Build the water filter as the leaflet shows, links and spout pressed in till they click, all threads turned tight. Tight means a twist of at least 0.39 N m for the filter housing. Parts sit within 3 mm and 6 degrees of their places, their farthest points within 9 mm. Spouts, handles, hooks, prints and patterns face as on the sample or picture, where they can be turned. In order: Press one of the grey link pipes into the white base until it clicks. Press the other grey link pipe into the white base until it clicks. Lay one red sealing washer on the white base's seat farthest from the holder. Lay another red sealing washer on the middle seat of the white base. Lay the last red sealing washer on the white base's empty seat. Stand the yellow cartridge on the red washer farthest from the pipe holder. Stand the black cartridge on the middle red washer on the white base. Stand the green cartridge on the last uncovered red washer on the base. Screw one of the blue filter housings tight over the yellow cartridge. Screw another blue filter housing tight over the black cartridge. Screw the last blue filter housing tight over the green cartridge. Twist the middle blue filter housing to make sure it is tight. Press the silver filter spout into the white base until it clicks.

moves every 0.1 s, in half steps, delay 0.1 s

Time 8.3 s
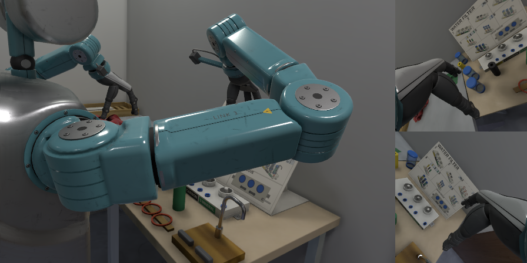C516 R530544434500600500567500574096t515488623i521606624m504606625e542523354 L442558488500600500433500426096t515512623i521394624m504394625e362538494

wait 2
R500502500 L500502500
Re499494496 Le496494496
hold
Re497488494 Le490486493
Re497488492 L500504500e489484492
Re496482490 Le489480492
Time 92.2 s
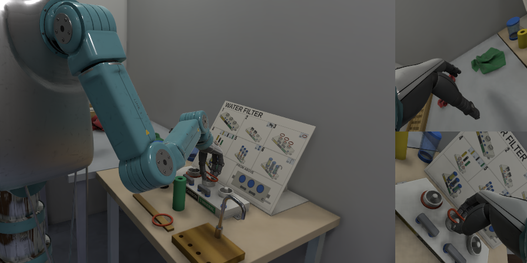C516 R517604484500600500569500572025t515527625i521567625m504567625e479564397 L401558560500600500445500416096t515512623i521394624m504394625e314511542

hold
R499502498t500499500i500501500m500501500
R499504498t500494500i500506500m500506500
R499504498t500489500i500511500m500511500
R500504500t500488500i500511500m500511500
R500506500
R500510500
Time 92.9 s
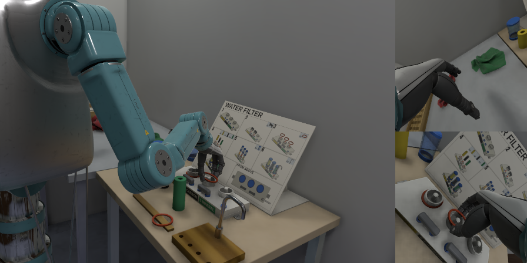C516 R517605483500600500569500572045t515517625i521577625m504577625e479564396 L401558560500600500445500416096t515512623i521394624m504394625e314511542

R500514500
R500514500i500501500
R500514500
R500512500
R500508500
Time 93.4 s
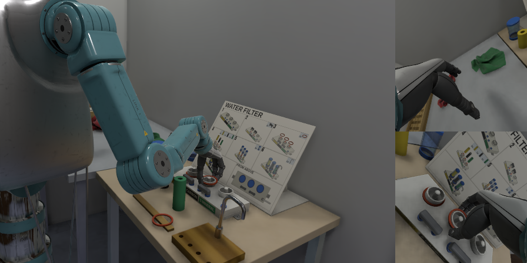C516 R517608483500600500569500572052t515513625i521580625m504580625e478565396 L401558560500600500445500416096t515512623i521394624m504394625e314511542

hold
hold
Rt500494500i500506500m500506500
Rt500493500m500508500
Rt500493499m500508500
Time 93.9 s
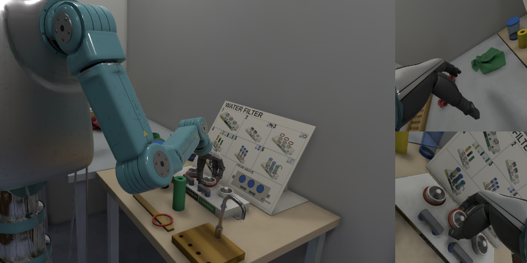C516 R517609483500600500569500572054t515512625i521582625m504581625e478565396 L401558560500600500445500416096t515512623i521394624m504394625e314511542

hold
R500500500t500499500m500501500
Rt500501500m500498500
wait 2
R500480500t500504500i500497500m500496500
R500464500t501509500i500494500m500498500
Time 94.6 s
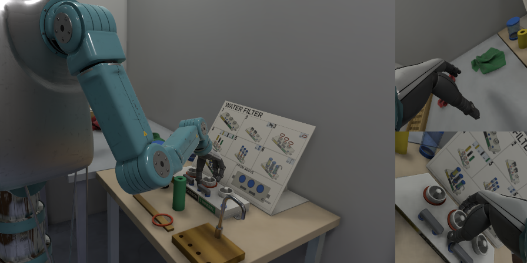C516 R517609483500600500569500572064t515507624i521586625m504587625e478565396 L401558560500600500445500416096t515512623i521394624m504394625e314511542

R500470500t500503500i500498500m500498500
R500490500m500499500
hold
hold
R501470494500502500500t500497500i500502500m500502500
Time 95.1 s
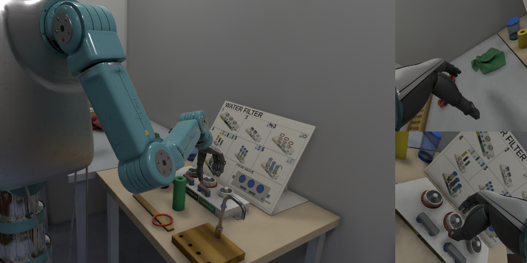C516 R517604483500600500569500572058t515511624i521583625m504584625e479564396 L401558560500600500445500416096t515512623i521394624m504394625e314511542

R501442484500504500500t500492500i500507500m500507500
R501444462500504500500i500507500
R500466437500506500500
R495490418500506500500
R487508407498506501500
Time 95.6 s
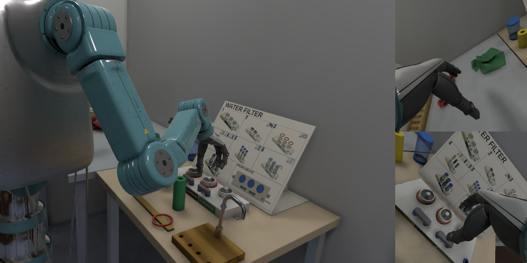C516 R517594473500600500572499569072t515503624i521590625m504590625e480562390 L402558560500600500445500416096t515512623i521394624m504394625e314511542

R477522404498508501500
R468528409500508500500
R457534414500508500500
R450538420500508500500
R438540429500506500500
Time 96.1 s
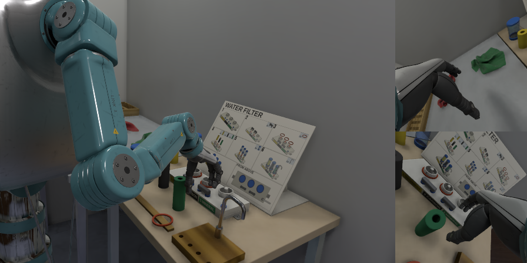C516 R509600449500600500577500564072t515503624i521591625m504591625e468557366 L401558559500600500445500416096t515512623i521394624m504394625e314511542

R430540438497506500500
R421536449497508500500
R417532460500508500500
R429526473
R448522487
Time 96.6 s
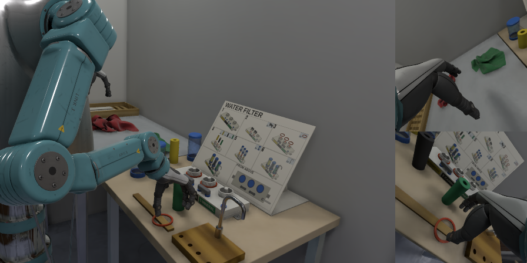C516 R489610435500600500581500559072t515503624i521591625m504591625e442551354 L401558560500600500445500416096t515512623i521394624m504394625e314511542

R472514496
hold
hold
hold
hold
R503508498500502500500
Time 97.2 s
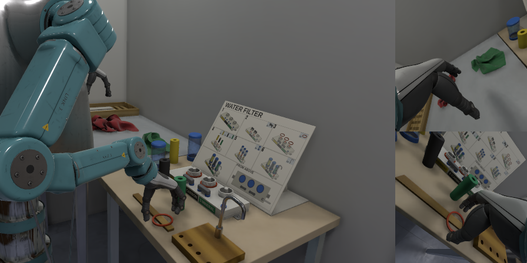C516 R484612434500600500581500559072t515503624i521591625m504591625e435550354 L401558560500600500445500416096t515512623i521394624m504394625e314511542

R505516496
R503520498
R503518500
hold
R500502500
